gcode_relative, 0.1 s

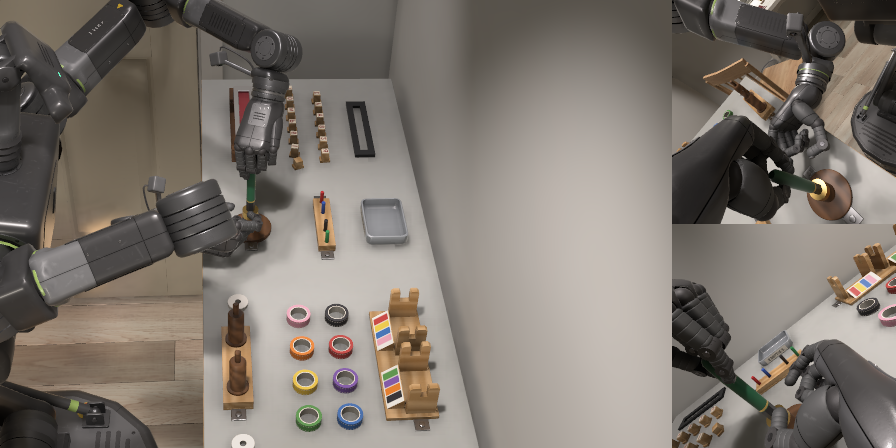R 430 121 77, 50 82 -26, 85 -52 0, 15, tips 17 26 106, 18 68 108, 6 44 74, -10 40 66, -21 39 60. L 441 151 142, 0 1 -100, 32 95 1, 0, tips 5 -35 122, 18 -54 124, 6 -45 63, -10 -42 56, -22 -42 51. Base. Camera 407 -1275 1343, 10 73 -68, 99 -8 6

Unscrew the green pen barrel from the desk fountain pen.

T1 G91 G1 X0.0 Y0.0 Z0.0 A0.0 B0.0 C0.0 S14.1
T2 G91 G1 X0.5 Y-0.3 Z0.2 A-0.1 B-0.1 C10.6 S0.0
T2 M100 (thumb) 1.4 -0.6 -0.7
